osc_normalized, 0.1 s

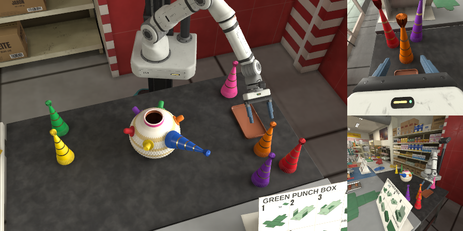R 508 514 142, 74 27 -61, 34 -94 0, 84. Base. Camera 1399 169 1290, -61 -3 -79, -7 100 1

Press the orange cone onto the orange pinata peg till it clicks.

[0.000, 0.000, 0.000, 0.000, 0.000, 0.000, -0.52, 0.000, 0.000, 0.000]
